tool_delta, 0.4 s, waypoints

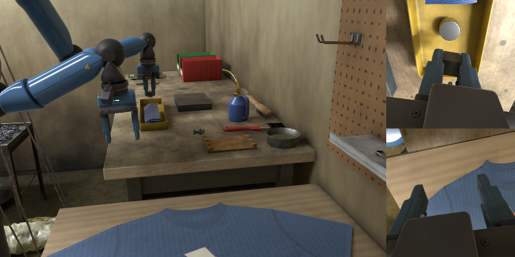R -202 342 922, 5 100 1, 99 -5 14, 66. L -201 377 1558, 0 100 -1, -100 0 1, 21. Base. Camera 450, -1 33 94, 100 3 0

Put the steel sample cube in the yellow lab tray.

R500500500 L474491511500499500479 B500500500
